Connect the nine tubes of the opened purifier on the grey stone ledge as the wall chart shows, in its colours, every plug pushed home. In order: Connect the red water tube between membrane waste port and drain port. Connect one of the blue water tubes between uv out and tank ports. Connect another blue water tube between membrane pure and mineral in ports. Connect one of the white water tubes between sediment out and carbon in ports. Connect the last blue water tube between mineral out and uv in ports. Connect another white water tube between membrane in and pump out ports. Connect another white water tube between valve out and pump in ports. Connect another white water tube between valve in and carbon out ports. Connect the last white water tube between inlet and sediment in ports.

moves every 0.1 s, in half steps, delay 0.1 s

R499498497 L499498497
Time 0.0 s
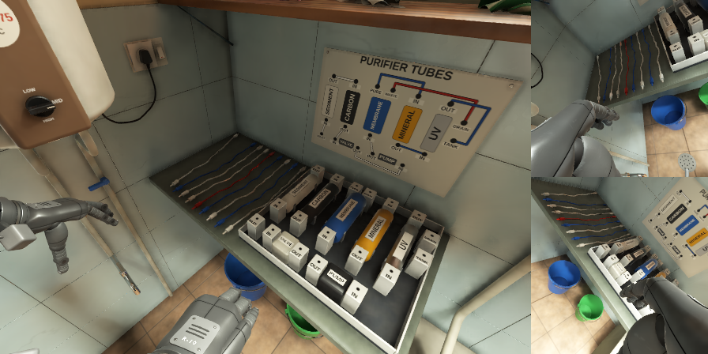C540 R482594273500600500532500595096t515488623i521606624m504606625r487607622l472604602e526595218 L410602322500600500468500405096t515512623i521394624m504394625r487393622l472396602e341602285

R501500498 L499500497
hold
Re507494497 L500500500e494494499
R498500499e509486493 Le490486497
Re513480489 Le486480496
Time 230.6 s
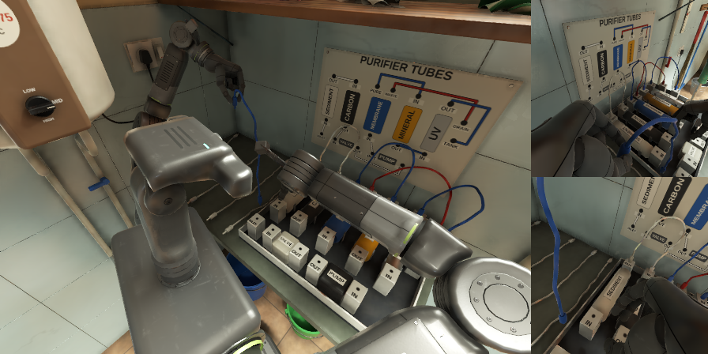C540 R515614370471594520556500583030t515524624i523569626m506569625r490541566l479539560e567573279 L478569424518580443405500469003t515466624i516442624m507454563r490457555l478458550e407594423

hold
hold
hold
hold
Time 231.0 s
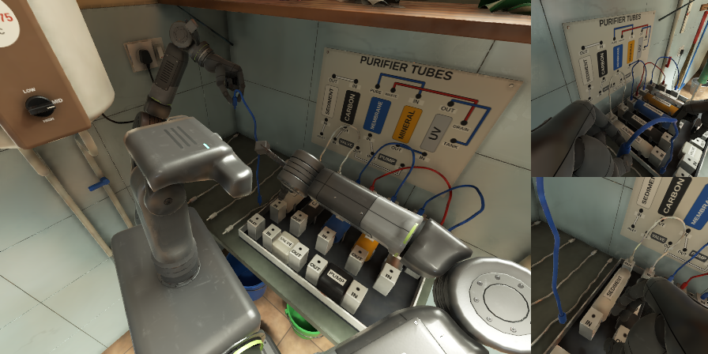C540 R515614370471594520556500583030t515524624i523569626m506569625r490541566l479539560e567573279 L478569424518580443405500469003t515466624i516442624m507454563r490457555l478458550e407594423

hold
hold
hold
hold
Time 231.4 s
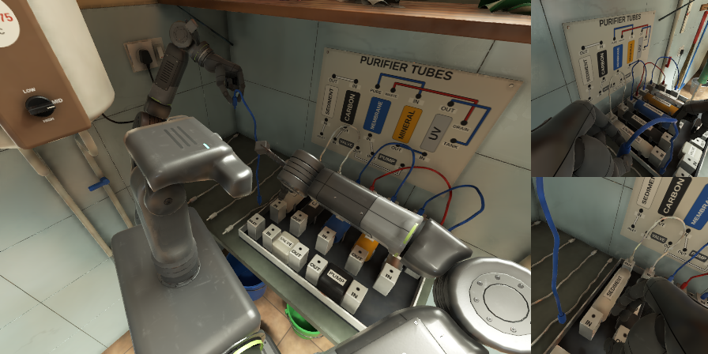C540 R515614370471594520556500583030t515524624i523569626m506569625r490541566l479539560e567573279 L478569424518580443405500469003t515466624i516442624m507454563r490457555l478458550e407594423

hold
hold
hold
hold
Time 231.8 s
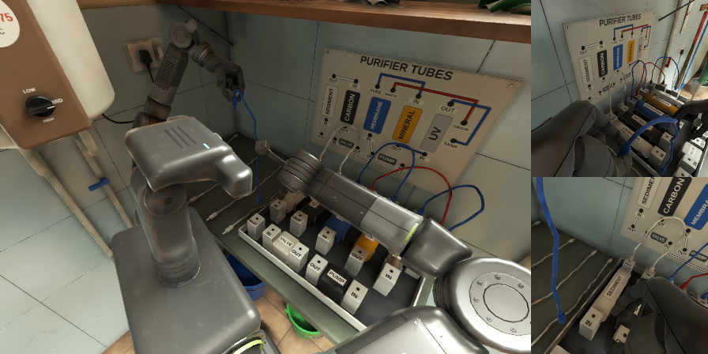C540 R515614370471594520556500583030t515524624i523569626m506569625r490541566l479539560e567573279 L478569424518580443405500469003t515466624i516442624m507454563r490457555l478458550e407594423

hold
hold
hold
hold
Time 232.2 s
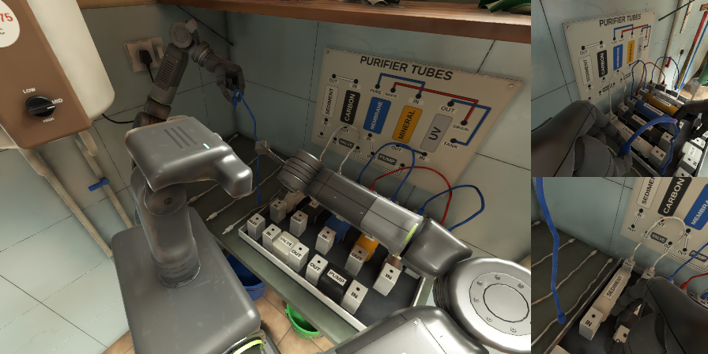C540 R515614370471594520556500583030t515524624i523569626m506569625r490541566l479539560e567573279 L478569424518580443405500469003t515466624i516442624m507454563r490457555l478458550e407594423

hold
hold
hold
hold
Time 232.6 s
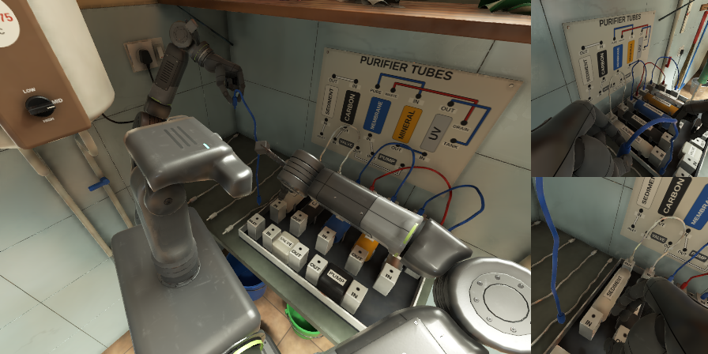C540 R515614370471594520556500583030t515524624i523569626m506569625r490541566l479539560e567573279 L478569424518580443405500469003t515466624i516442624m507454563r490457555l478458550e407594423

hold
hold
hold
R495514504
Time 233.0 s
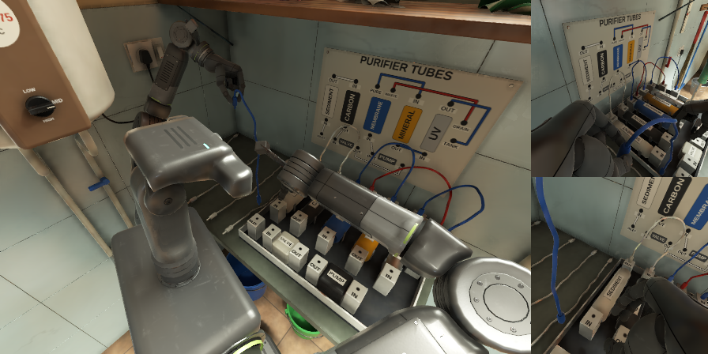C540 R515614370471594520556500583030t515524624i523569626m506569625r490541566l479539560e567573279 L478569424518580443405500469003t515466624i516442624m507454563r490457555l478458550e407594423

R489530510
R479558523
R473574533501502498500
R462584540
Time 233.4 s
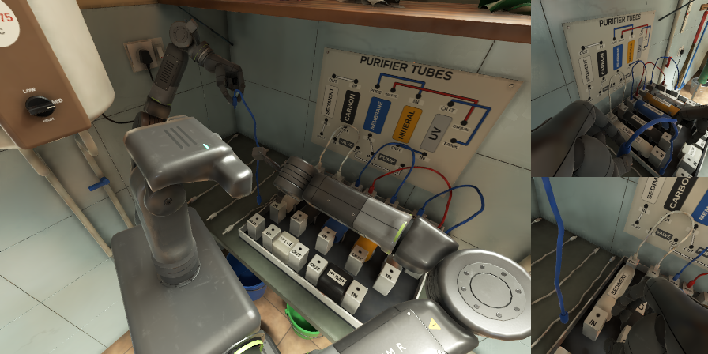C540 R513621373471594520556500583030t515524624i523569626m506569625r490541566l479539560e567575282 L478568424518580443405500469003t515466624i516442624m507454563r490457555l478458550e407594423

R453578544502500497500
R448560544
R449542539
R453522532
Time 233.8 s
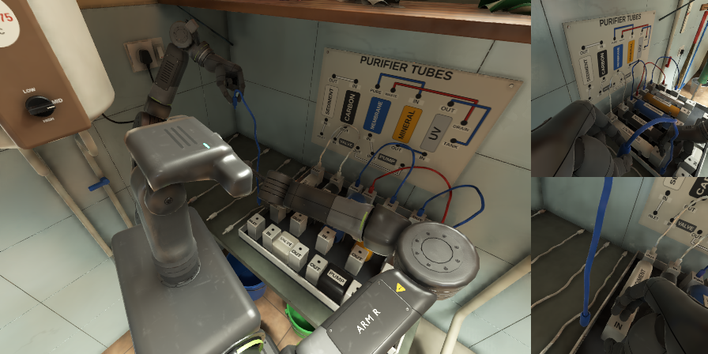C540 R504635382472594520556499583030t515524624i523569626m506569625r490541566l479539560e563580296 L478569424518580443405500469003t515466624i516442624m507454563r490457555l478458550e407594423

R459510526e463496546
R467502520e471494534
R478500513
R490498506
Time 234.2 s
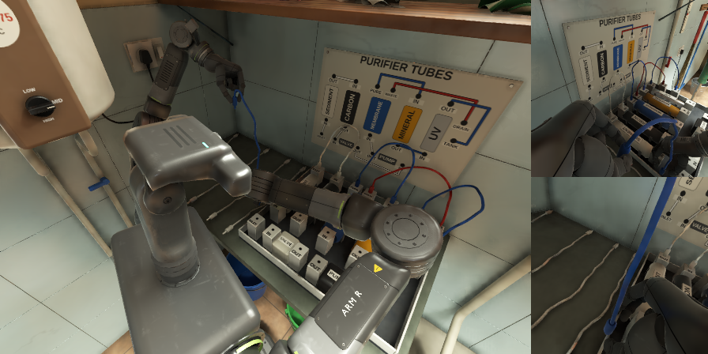C540 R497638387473594521557498582030t515524624i523569626m506569625r490541566l479539560e557581305 L478568424518580443405500469003t515466624i516442624m507454563r490457555l478458550e407593423

hold
hold
hold
R499498497
hold
